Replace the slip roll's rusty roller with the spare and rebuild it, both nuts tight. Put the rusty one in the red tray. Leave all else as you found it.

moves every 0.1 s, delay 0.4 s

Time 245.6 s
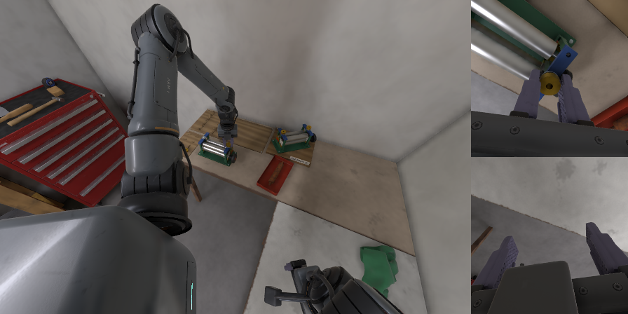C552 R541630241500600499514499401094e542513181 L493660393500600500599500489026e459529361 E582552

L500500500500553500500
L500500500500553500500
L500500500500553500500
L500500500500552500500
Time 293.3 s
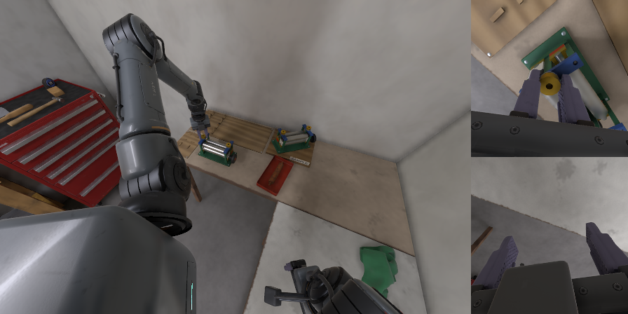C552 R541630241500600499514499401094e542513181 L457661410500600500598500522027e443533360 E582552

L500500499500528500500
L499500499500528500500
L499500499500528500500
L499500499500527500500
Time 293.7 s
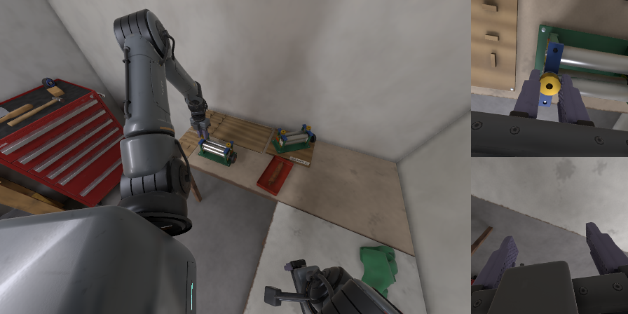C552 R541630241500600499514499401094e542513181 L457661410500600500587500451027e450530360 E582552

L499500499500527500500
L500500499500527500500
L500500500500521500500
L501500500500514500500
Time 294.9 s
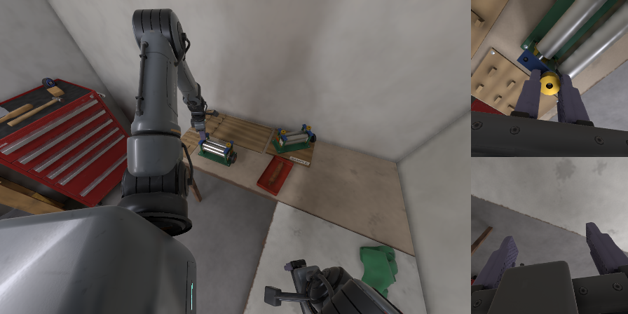C552 R541630241500600499514499401094e542513181 L457661410500600500511500401025e459529361 E582552

L500500500500492500500
hold
hold
hold
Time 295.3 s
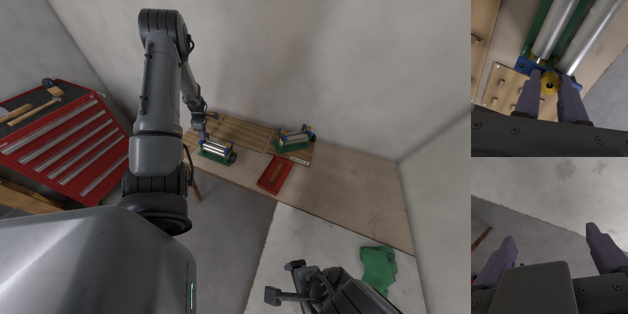C552 R541630241500600499514499401094e542513181 L457661410500600500482500402025e462529361 E582552

hold
L499500500500512500500
L499500500500525500500
L500500500500521500500
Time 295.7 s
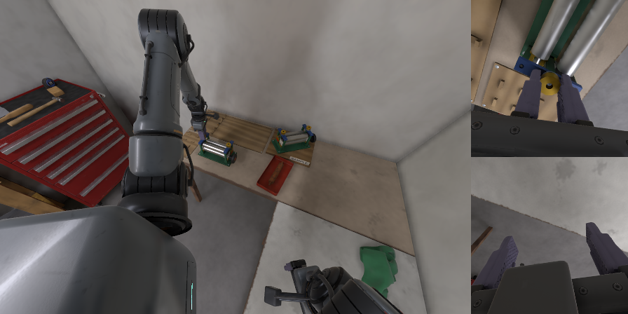C552 R541630241500600499514499401094e542513181 L457661410500600500487500401025e462529361 E582552

hold
L501500499500504500500
hold
L501500499500502500500
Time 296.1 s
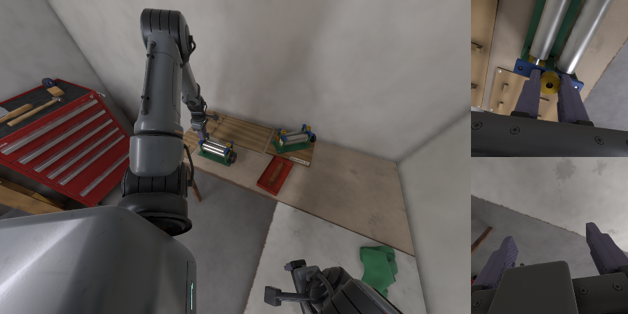C552 R541630241500600499514499401094e542513181 L456661410500600500472500404026e463529361 E582552

L501500499500502500516
hold
hold
hold
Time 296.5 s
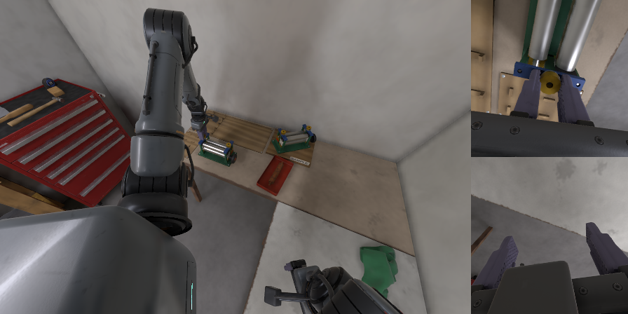C552 R541630241500600499514499401094e542513181 L457661410500600500465500406026e464529361 E582552

hold
L500500500
L499498501
L499491501
L500481500500500500511
L500470498
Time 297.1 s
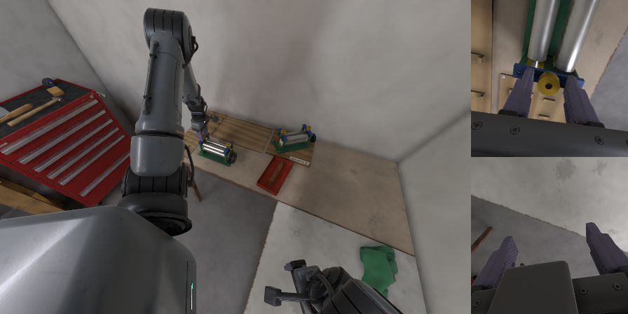C552 R541630241500600499514499401094e542513181 L457661409500600500464500407042e464529361 E582552

L498463495500500500529
L497458493
L496459490500500500527
L496467491
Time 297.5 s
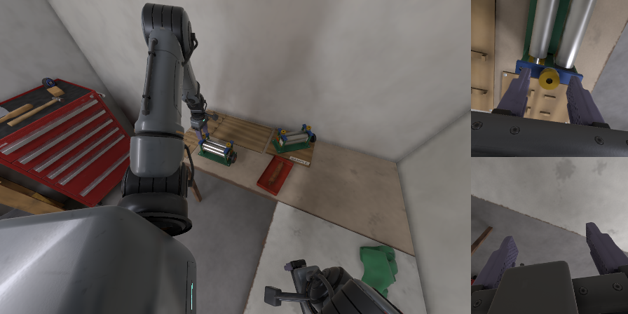C552 R541630241500600499514499401094e542513181 L457656410500600500463500407053e465526359 E582552

L497479494
L499490497
hold
hold
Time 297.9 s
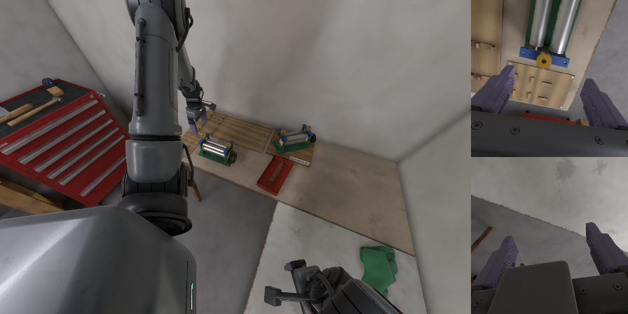C552 R541630241500600499514499401094e542513181 L456639407500600501463501407094e466514350 E582552

hold
hold
hold
hold
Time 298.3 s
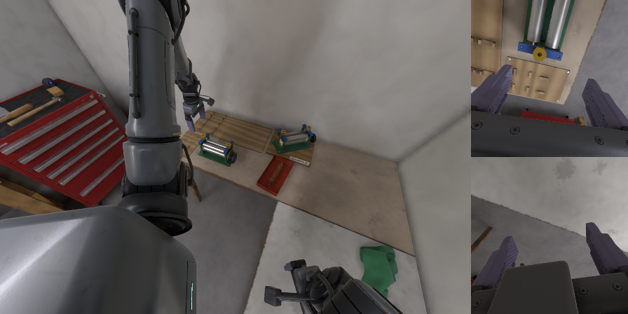C552 R541630241500600499514499401094e542513181 L455633405500600501463501407094e466510346 E582552

hold
hold
hold
hold
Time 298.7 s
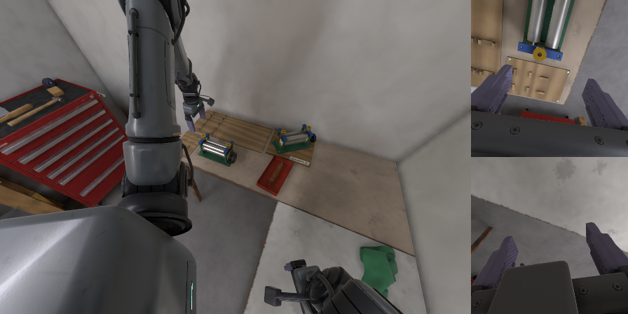C552 R541630241500600499514499401094e542513181 L455633405500600501463501407094e466510346 E582552

hold
hold
hold
hold
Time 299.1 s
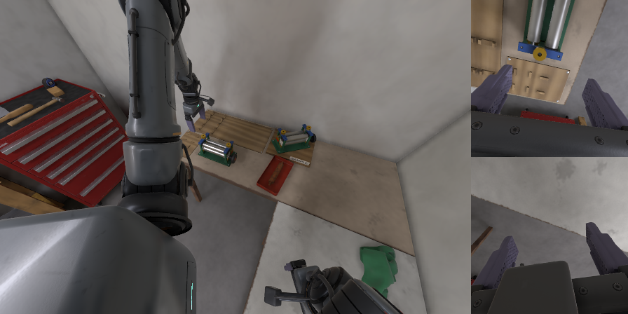C552 R541630241500600499514499401094e542513181 L455633405500600501463501407094e466510346 E582552

done
